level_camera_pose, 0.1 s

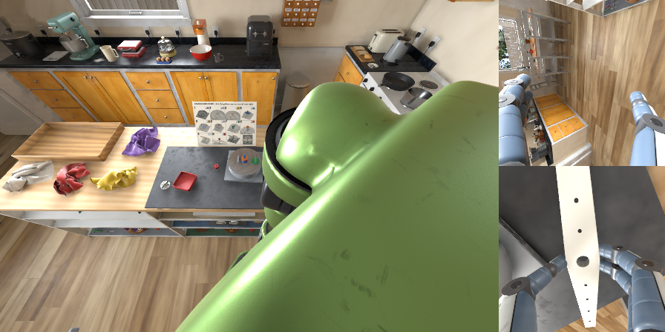R 151 865 486, 2 100 -1, 83 -2 -55, 37, tips 0 -26 144, 12 28 146, -12 28 146. L -545 656 -178, -82 57 9, 57 82 -6, 126, tips 0 75 145, 12 -74 147, -12 -74 147. Base. Head -54 56. Camera 922, 0 83 56, 100 0 0
R538716371502600499583498445037t500500500i500500500m500500500 L364664205418557509557582494126t500500500i500500500m500500500 B500500500 E500500

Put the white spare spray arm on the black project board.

R540723370503600498582497442023t500519494i500483496m500482495
